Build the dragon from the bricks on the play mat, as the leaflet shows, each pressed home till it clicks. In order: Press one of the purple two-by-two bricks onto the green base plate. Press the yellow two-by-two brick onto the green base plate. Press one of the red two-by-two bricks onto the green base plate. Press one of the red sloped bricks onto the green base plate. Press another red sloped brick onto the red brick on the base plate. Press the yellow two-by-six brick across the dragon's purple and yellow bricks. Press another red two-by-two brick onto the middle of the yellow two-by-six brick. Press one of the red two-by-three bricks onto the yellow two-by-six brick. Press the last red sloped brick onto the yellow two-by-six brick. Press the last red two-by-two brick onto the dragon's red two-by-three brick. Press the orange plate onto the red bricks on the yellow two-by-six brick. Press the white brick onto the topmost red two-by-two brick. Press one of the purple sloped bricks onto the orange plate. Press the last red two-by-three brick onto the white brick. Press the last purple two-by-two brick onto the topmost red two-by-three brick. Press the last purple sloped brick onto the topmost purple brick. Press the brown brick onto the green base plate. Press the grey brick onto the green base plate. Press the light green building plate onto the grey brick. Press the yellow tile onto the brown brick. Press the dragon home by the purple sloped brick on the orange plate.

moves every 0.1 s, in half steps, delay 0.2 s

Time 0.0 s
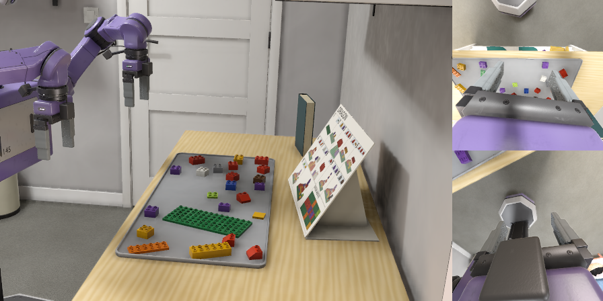C518 R404608567500600500472500404094e337561517 L439598662500600500529500596094e398555735

hold
R500496500 L500496500
R500484500e500486500 L500486500e500486500
R500468500e500468500 L500468500e500468500
R500452500e500452500 L500452500e500452500
R500438500e498442502 L500438500e498442498
R500436500e498440502 L500436500e498442498
R500436500e498440502 L500436500e498442498
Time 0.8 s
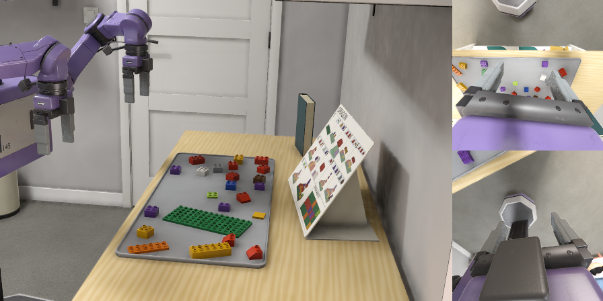C518 R404605567500600500472500404094e337557517 L439595662500600499529500596094e398551735

R500442500e500444500 L500440500e500444500
R500444500e500444500 L500444500e500444500
R500444500e500444500 L500444500e500444500
R500446500e500446500 L500446500e500446500
R498448500e500446500 L498448500e500446500
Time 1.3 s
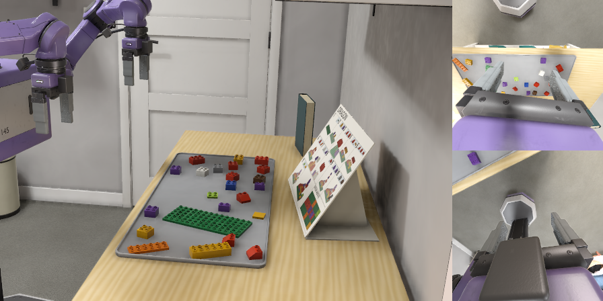C518 R404591567500600500472500404094e337546518 L439581662500600499529500596094e398539734

R498446500e500446500 L498446500e500446500
R500448500e500446498 L500448500e500446502
R500454500e502450496 L500456500e502448504
R500470500e502462496 L500470500e502462504
hold
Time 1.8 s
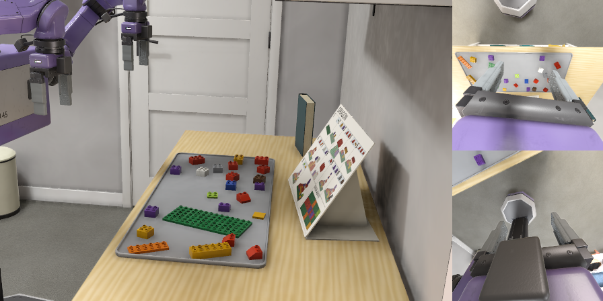C518 R404580567500600500472500404094e337534518 L439570662500600500529500596094e397528734

hold
hold
hold
L506516506500500500460e510514507
L513538511500498500460e521530515
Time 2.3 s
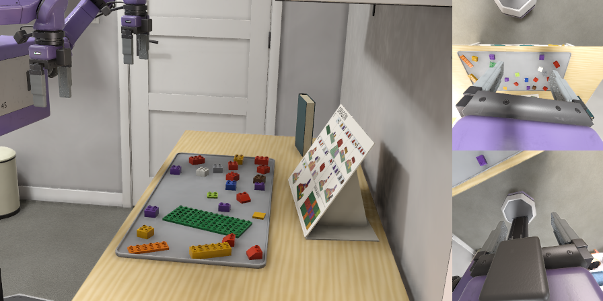C518 R404576567500600500472500404094e337530517 L439566662500600500529500596094e398523735

L527568521500496500465e527544523
L538590530500494500500
L550606539500494500500
L558614545500494500500
L563618549500494500500
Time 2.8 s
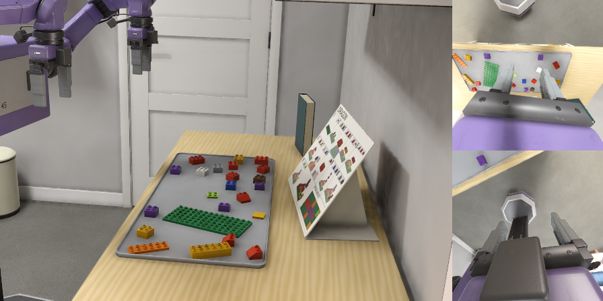C518 R404576567500600500472500404094e337530517 L443577666500600500527500596054e401529738

L565620551500494500500
L565622551500494500500
L563624549500494498500e520540507
L554630543500494498500
L548634536500494498500
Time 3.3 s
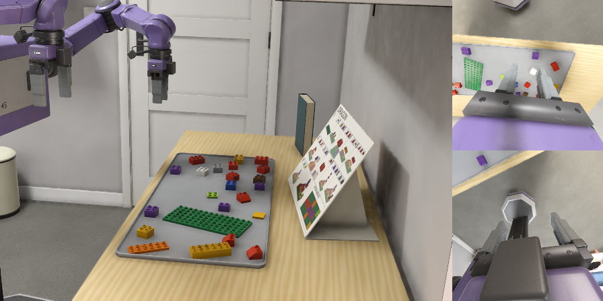C518 R404576567500600500472500404094e337530517 L456602675499600499522501597042e406539742

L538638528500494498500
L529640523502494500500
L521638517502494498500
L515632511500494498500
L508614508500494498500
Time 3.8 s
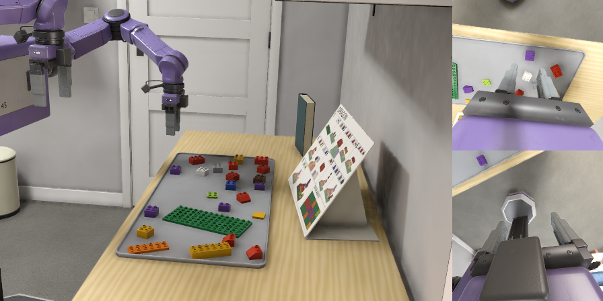C518 R404576567500600500472500404094e337530517 L465629682500600500518500598042e411548742

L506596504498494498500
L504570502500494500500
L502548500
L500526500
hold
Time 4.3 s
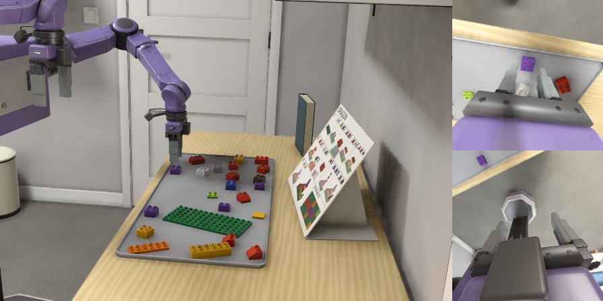C518 R404576567500600500472500404094e337530517 L467650683500600500514500599042e417555738

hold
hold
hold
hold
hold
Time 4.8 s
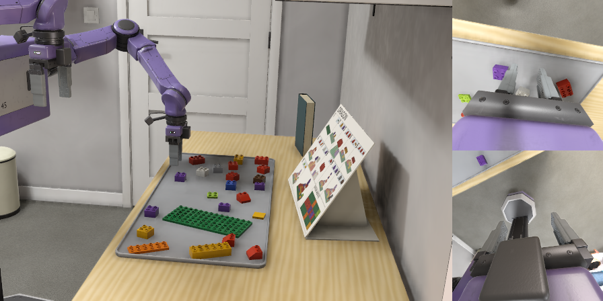C518 R404576567500600500472500404094e337530517 L467653683500600500513500599042e418556737

L503498486498500494500
L509496472497500490500
L514492453497500484500
L519490439497502480500
L519490437497502478500
L519496441497502476500
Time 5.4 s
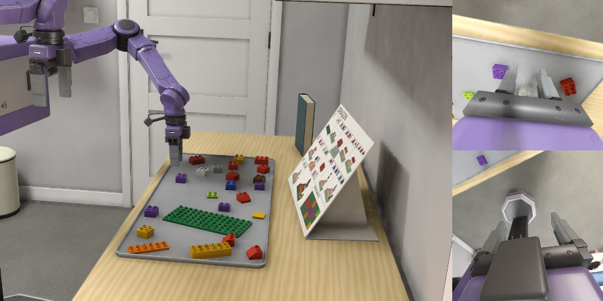C518 R404576567500600500472500404094e337530517 L468652680504600499513500599042e419556736

L514504459497502480500
L509510476497502484500
L503508488497502490500
hold
hold
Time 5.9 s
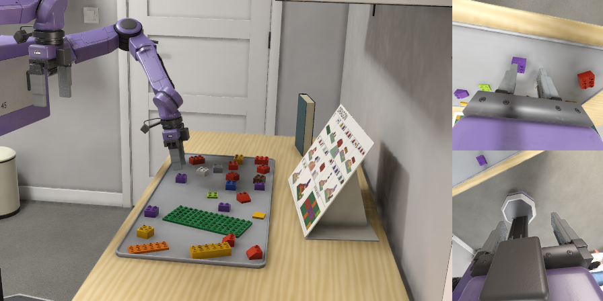C518 R404576567500600500472500404094e337530517 L471652669518598497515500599042e422555732

hold
hold
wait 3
L505498488500498500500
L509496478500496500500
L511498471500494500500
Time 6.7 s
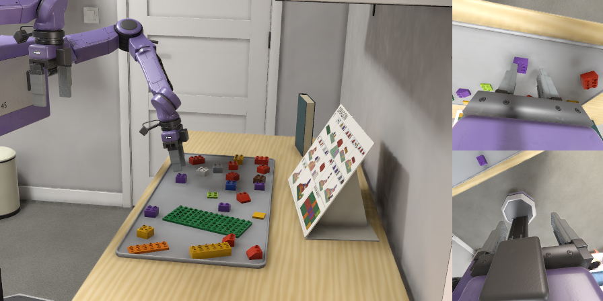C518 R404576567500600500472500404094e337530517 L471652669521598497515500599042e422555732

L509502476500494500500
hold
hold
hold
hold
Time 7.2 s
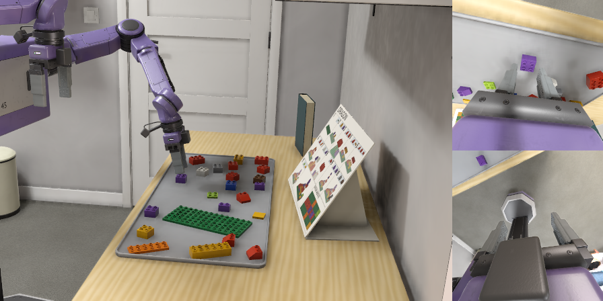C518 R404576567500600500472500404094e337530517 L473652665521598497512500599042e424555727

hold
L498510500
L498522500
L498532500
L498536500500498500500
L498530500
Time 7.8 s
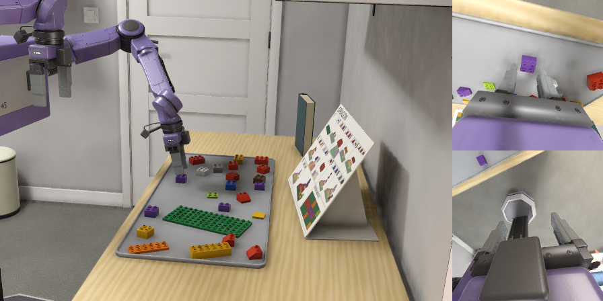C518 R404576567500600500472500404094e337530517 L473654664521598497512500599042e425556727

L498522500
L500512500
L500506500500500500460
L500502500500500500460
L500498500500500500469
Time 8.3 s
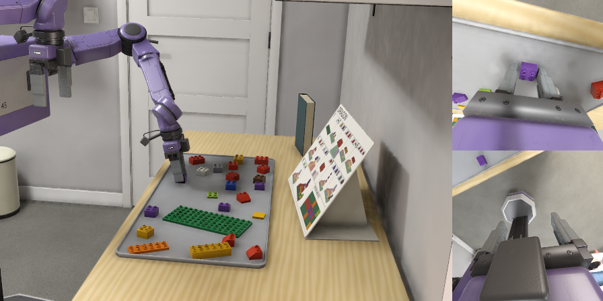C518 R404576567500600500472500404094e337530517 L472659664521598498511500599042e426558725

hold
L500496500
L500482500500494500500
L498460498500488500500
L493434488500480500500
L487416473502474500500
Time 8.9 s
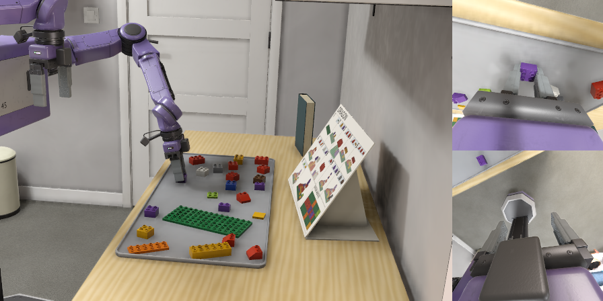C518 R404576567500600500472500404094e337530517 L472659664521598498510500599031e426558725

L473422441502470500500
L459438412502468500500
L448466391500468500500
L444486381500468500500
L444500383500468500500
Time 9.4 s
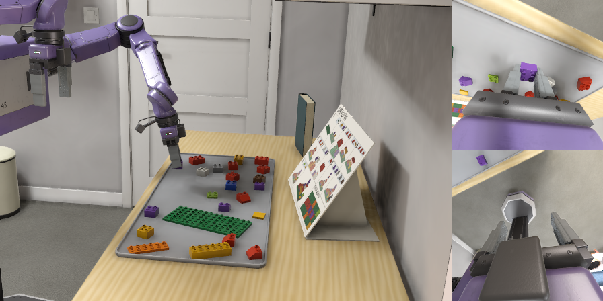C518 R404576567500600500472500404094e337530517 L470646659521598501495500600031e426551722

L446504389498468500500e525514403
L453502402498468500500
L460498420498468500500
L471494441498474498500
L480494459500480500500
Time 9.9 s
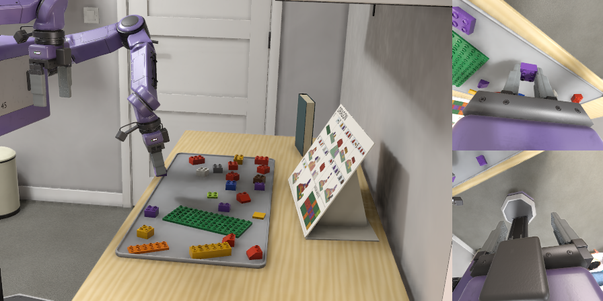C518 R404576567500600500472500404094e337530517 L458644634520598507470499595031e431550702

L489494477500488500500
hold
hold
hold
B501500500
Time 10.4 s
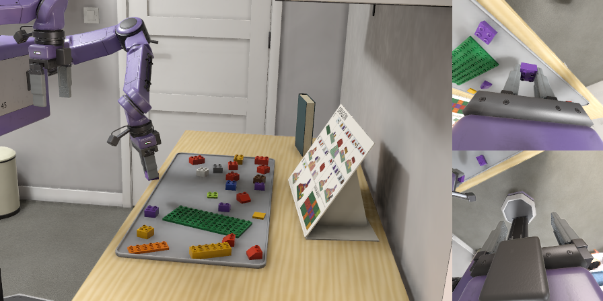C518 R404576567500600500472500404094e337530517 L454643625519598509457500590031e432551694

B507500502
B518500506
B532500510
B544501514
B554501517
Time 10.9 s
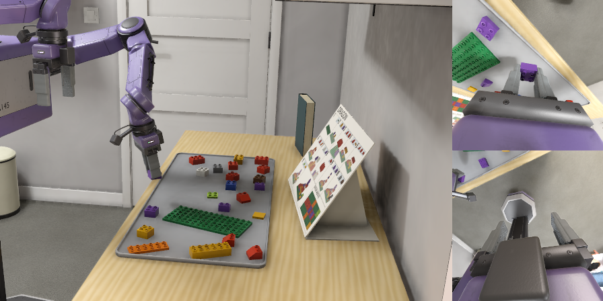C518 R406576566501600500472500404094e341530516 L456642625519598509456500590031e434551694

B561501518
B565501518
B566501520
L500500502 B563501519
L500500502 B558501517
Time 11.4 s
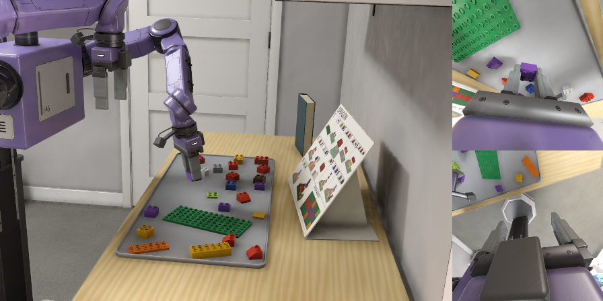C518 R443576564500600500479500402094e375530510 L488642626518598511451500587031e458551693

B549501515
B539501512
B526500507
B513500503
L494496500500500498500
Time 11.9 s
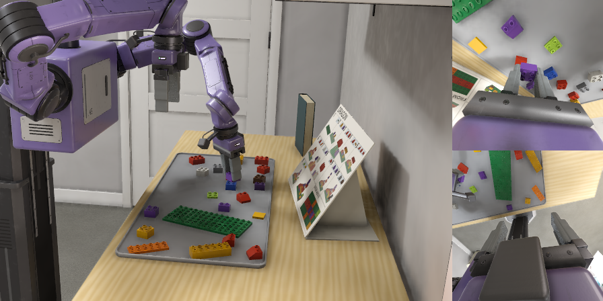C518 R473576563500600500484500401094e410530506 L514643628517598511446499584031e482551693

L494496500
hold
hold
hold
hold
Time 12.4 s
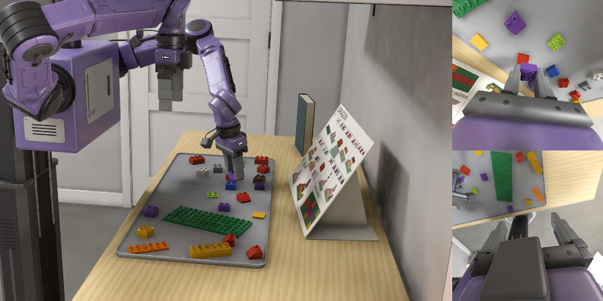C518 R474576563500600500484500401094e414530506 L515642628518598512446500584031e485551693

hold
hold
hold
hold
R496516502500492502460 L495504484500494500500
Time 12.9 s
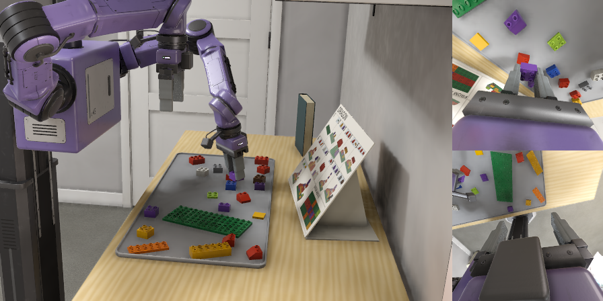C518 R474576563500600500484500401094e414530506 L515642628518598512445500584031e485551693

R490534503500482502460 L489506467500488500500
R482560505500468506460 L481508440500480500500
R475580506502458506486 L474508418500474500500
R467598507501454508500e518546477 L468506397500470500500
R461608511499452508500e520550476 L465504387500468500500
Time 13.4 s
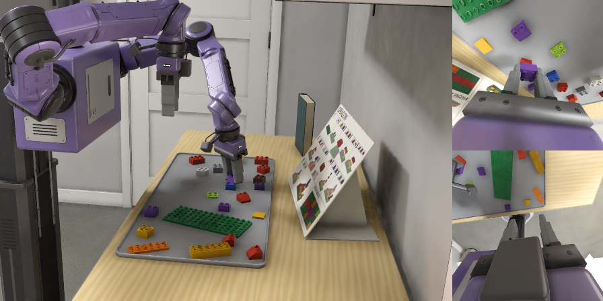C518 R472582564498600500495499400042e415531505 L514644622517598513439500580031e485552689

R457612513499450508500e522550480 L463504383498468500500
R455612514499450508500e523548484 L461508383498468500500
R457614513497450508500e527546488 L463518389498468498500
R459614513497450508500 L466532399500468498500
R463616509497450508500 L474544424498468498500
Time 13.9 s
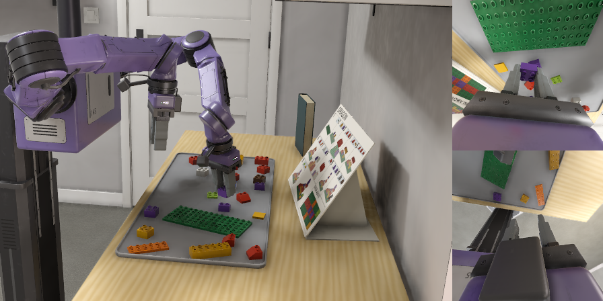C518 R465604566493600498530500405042e419541500 L507645600513598516423499564031e485557668

R469618508497450508500 L482552448498470500500
R473618506496450506500e548548506 L490548473498474500500
R479618506496450506500e553552510 L497538488500480500500
R486614503496450506500e553554512 L498522496500488500500
R490610501496450506500e553552516 L500510500500494500500
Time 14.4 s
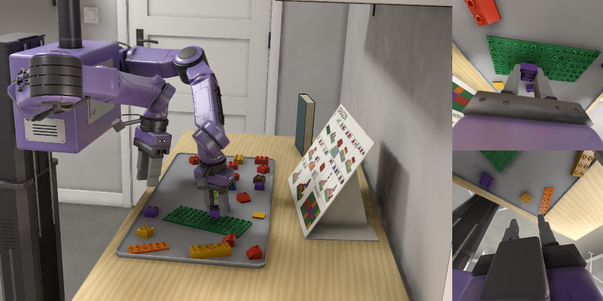C518 R458628568489599491561500421042e427549500 L502654587509598519411500546031e481566652

R494596500494450504500e549546518
R496580500494452504500
R498556500496460502500
R500540498496470502500
R500522498498482502500
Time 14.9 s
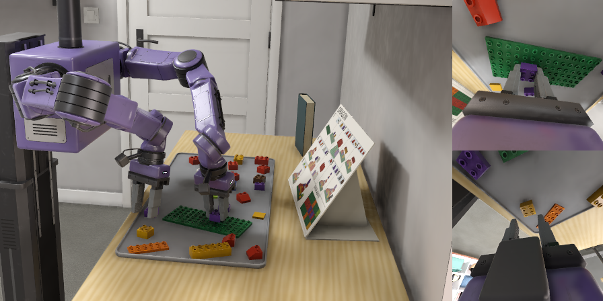C518 R456649568490598484585500447042e438559504 L502656586509598519410500543031e480569651

hold
R500502500500496500500
hold
hold
hold
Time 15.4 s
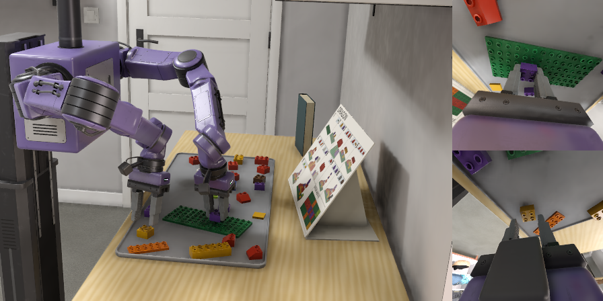C518 R456653568491598481590500456042e441562506 L502656586509598519410500543031e480569651

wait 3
L500504498
L502508498
L502510498
L502508500
L504506500
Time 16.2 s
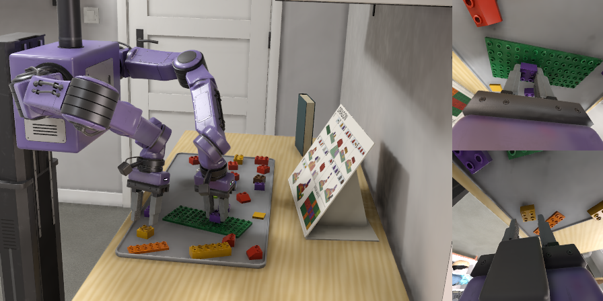C518 R456653568491598481590500457042e441562506 L503656586509598519410500543031e480569650

L504506502
L502510502
L500518502
L500524502
L500528502
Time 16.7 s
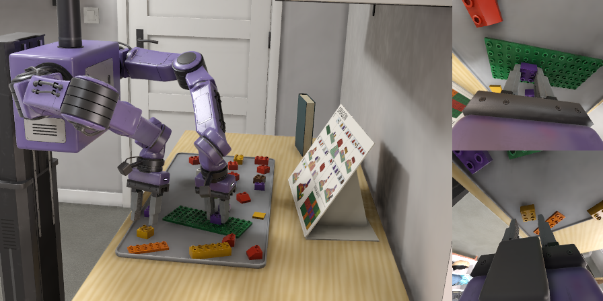C518 R456653568491598481590500457042e440562505 L503657586509598519410500543031e480570650

hold
hold
hold
R506512498 L500516502
R506522498 L500508500
R506532498 L500506500
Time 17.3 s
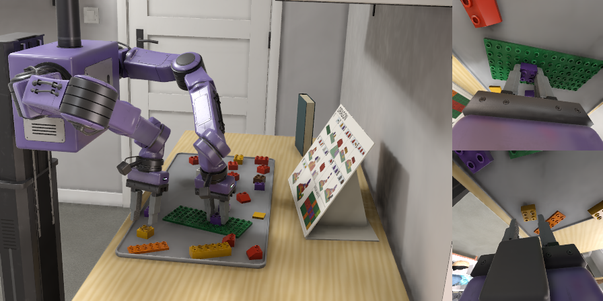C518 R456653568491598481590500457042e441562506 L503658586509598519409500542031e480571650

R504534498 L500504500500500502511
R502528498e504520500
R500522498 L500502500
L500498500500500500500
R500506500500500500460 L500496500
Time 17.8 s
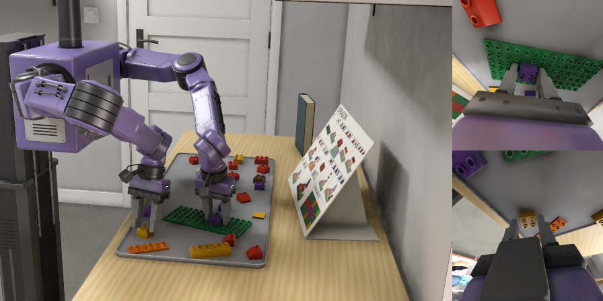C518 R457657568491598481590500457042e442565506 L503658586509598519409500543042e480571650

R500502500500500500460 L500482500
R500500500500500500469 L500466504500498500500
L502450522498492500500
R500496500 L504444546498482502500
R500482502 L508450575496472502500
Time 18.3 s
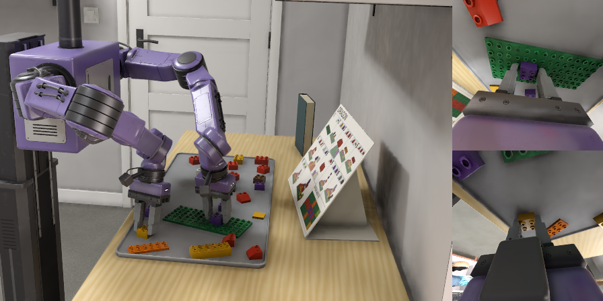C518 R457660567491598481590500457031e442566506 L503656586509598519409500542042e480569651

R506464506 L510460595494462502500
R521448518 L511470609494456502500
R539438533 L513480615494454502500
R564446551e543470544 L513486617494454504500
R583460565e557480561 L515492618494454502500
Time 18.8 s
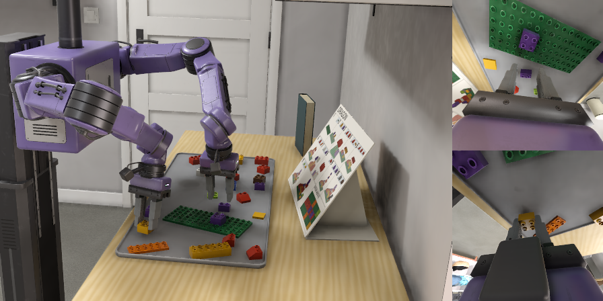C518 R457655568491598482590500457031e442563506 L505647600505598517403501524042e485561667

R594478576e568492578 L515496618494452502500
R598494580e568504582 L513500619494452502500
R594508578500498498500e564518583 L513500617494452502500
R587520571 L513502617494454500500
R572530558 L515504616494454498500
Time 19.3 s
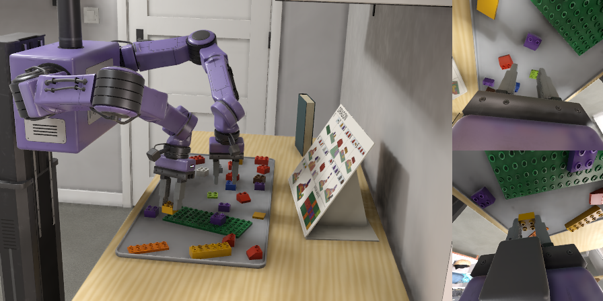C518 R471647579490598481590501457031e453559519 L507645622500599513400500495042e487558692

R557536545 L515508616494454498500
R536536529 L515510614494454498500
R521532514 L513512613494454498500
R508522505 L513516609494454498500
L512520601494454496500
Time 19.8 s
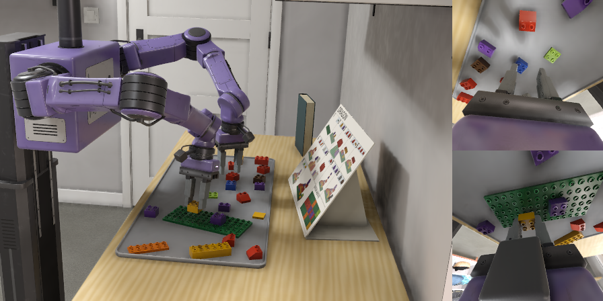C518 R488653592491598481590500457031e462564533 L510646648497600506409500459042e480559715

L511526587496452496500
L509528569496454496500
L506528547496462498500
L504524526498470498500
L503516512
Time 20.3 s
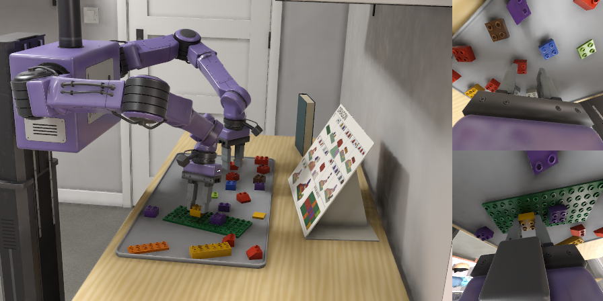C518 R489655593491598481590500457031e463566534 L513650668499600501427500432042e471562731

L500508504500492498500
hold
hold
hold
hold
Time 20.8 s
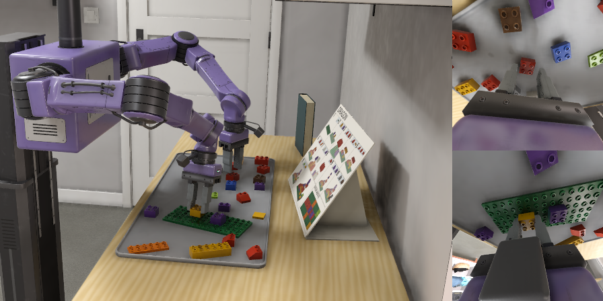C518 R489656593491598481590500457031e463566534 L513653671500600500437500423042e469564733

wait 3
R498504500
R496508500
R496510500
R498510500
hold
R502506500
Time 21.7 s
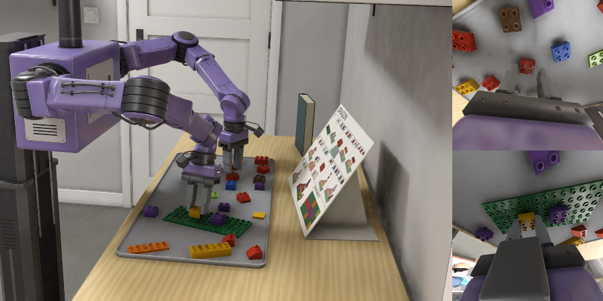C518 R488656593491598481590500457031e463566534 L513653671500600500436500423042e469564733

R502510500
R500518498e500518498
R500524498
R498526496
R498526496
